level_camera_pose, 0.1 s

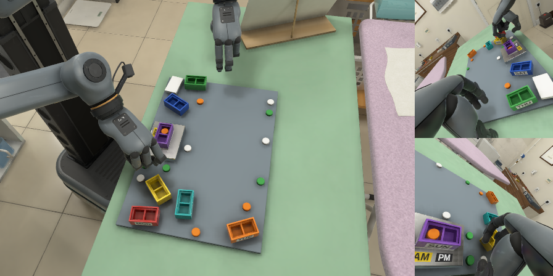R -160 621 360, -6 99 -9, 74 -1 -67, 16, tips 17 24 107, 26 68 108, 6 44 75, -13 40 66. L 23 585 644, 0 100 0, -12 0 99, 49, tips 17 -14 124, 27 -80 125, 6 -80 124, -13 -40 66. Base. Camera 674, -2 83 55, 100 2 0
R460655340494599491574499433016t500500500i500500500m500500500r500500500 L506646411500600500488500599049t500500500i500500500m500500500r500500500 B500500500

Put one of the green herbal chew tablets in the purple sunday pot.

R460656339494599491575499434016m500500499 Li500501500m500500501
